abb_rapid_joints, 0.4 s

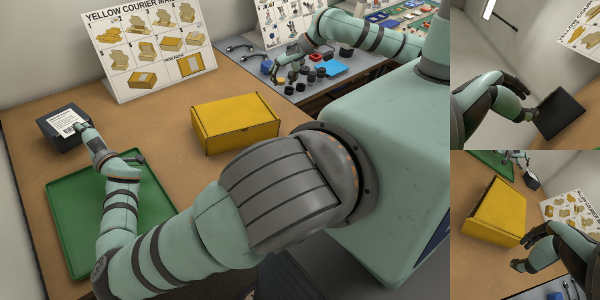R joints 37 58 -26 112 93 -79 15, 486 -208 132, 0 0 -100, 63 78 0, 32, tips 13 17 104, 18 61 106, 3 61 105. L joints 27 42 -32 78 -63 -47 135, 643 365 87, 86 19 -47, -46 -10 -88, 28, tips 13 -19 104, 17 -60 105, 4 -60 105. Torso joints 230. Base. Camera -58 392 647, 57 -40 -72, -57 -82 0
T_ROB_R: MoveAbsJ [37.5,57.8,-26.4,111.6,93.1,-78.9,15.5], vmax, fine, tool0;
T_ROB_R: g_MoveTo 32.0;
T_ROB_R: Set_thumb [12.9,16.7,104.3];
T_ROB_R: Set_index [17.8,61.3,105.5];
T_ROB_R: Set_middle [3.1,61.3,105.4];
T_ROB_L: MoveAbsJ [26.8,41.9,-31.6,77.8,-63.0,-47.3,135.4], vmax, fine, tool0;
T_ROB_L: g_MoveTo 28.0;
T_ROB_L: Set_thumb [12.9,-19.0,104.3];
T_ROB_L: Set_index [17.4,-59.6,105.1];
T_ROB_L: Set_middle [3.5,-59.6,105.4];
Set_torso [230.1];
Set_base [0.0,0.0,0.0];

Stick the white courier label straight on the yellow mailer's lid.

T_ROB_R: Set_thumb [12.9,16.7,105.1];
T_ROB_R: Set_index [17.8,61.5,105.5];
T_ROB_L: MoveAbsJ [28.0,41.1,-32.1,74.9,-64.6,-47.0,137.5], vmax, fine, tool0;
T_ROB_L: g_MoveTo 28.2;
T_ROB_L: Set_thumb [13.2,-18.2,104.1];
T_ROB_L: Set_middle [3.5,-59.7,104.6];
Set_base [0.3,0.2,0.0];
